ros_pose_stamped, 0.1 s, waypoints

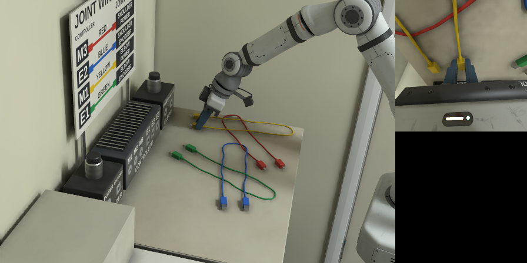R 705 5 16, 39 14 -91, -34 94 0, 15. Camera 103 1393 868, 35 -79 -50, -90 -43 6
pose: {position: {x: 0.7049, y: 0.0053, z: 0.0163}, orientation: {x: -0.169, y: 0.962, z: 0.038, w: 0.212}}
gripper: {position: 0.0147}

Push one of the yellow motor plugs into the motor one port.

pose: {position: {x: 0.7026, y: 0.0203, z: 0.0628}, orientation: {x: -0.166, y: 0.963, z: 0.038, w: 0.208}}
gripper: {position: 0.0000}
